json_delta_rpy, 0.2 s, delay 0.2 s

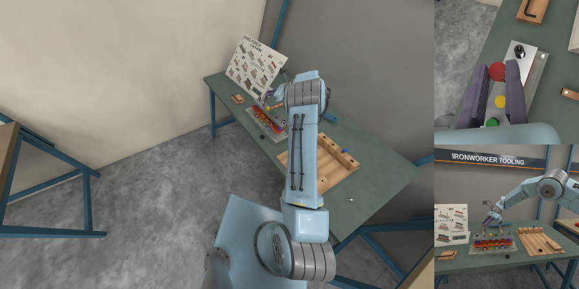R 738 184 188, 17 81 -57, 98 -20 0, 18. Camera 5 210 700, 51 20 -84, 36 -93 0

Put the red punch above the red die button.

{"arm": {"position": {"x": 0.2, "y": -0.3, "z": -18.7}, "grip": 0.00}}
